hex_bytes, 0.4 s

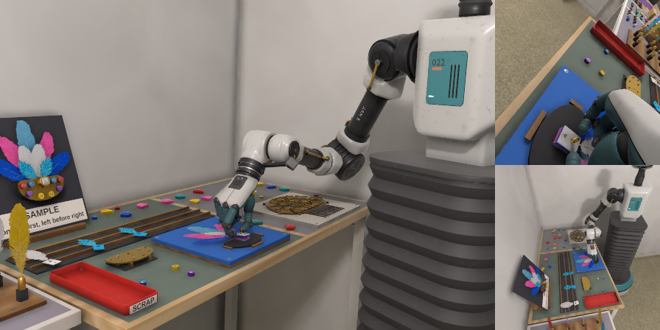R -9 364 1097, 0 100 1, -56 1 -83, 14, tips 17 26 107, 17 66 108, 7 45 63, -10 43 56, -22 42 51. Base. Camera 391, 1 18 98, 100 -4 0

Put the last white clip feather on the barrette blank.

7FA7F6666800800800D6080580D7F780980E8008007E78778067EC86380B7DE84D800800800
